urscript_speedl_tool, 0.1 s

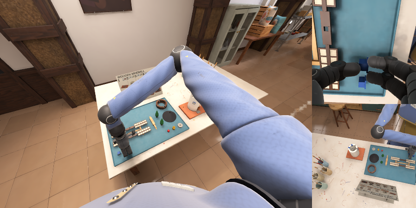R -202 730 267, 0 100 0, 44 0 -90, 11, tips 0 -18 159, 15 15 160, -15 15 160. Base. Head -3 47. Camera 785, 0 73 68, 100 0 0

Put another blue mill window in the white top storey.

speedl(in_tool([0.170, -0.018, -0.115, 0.01, 0.00, 0.11]), a=5)
rq_move(255)
set_thumb([0.000, 0.000, 0.000])
set_index([0.000, 0.000, 0.000])
set_middle([0.000, 0.000, 0.000])
set_base([0.000, 0.000, 0.00])
set_head([0.00, 0.00])
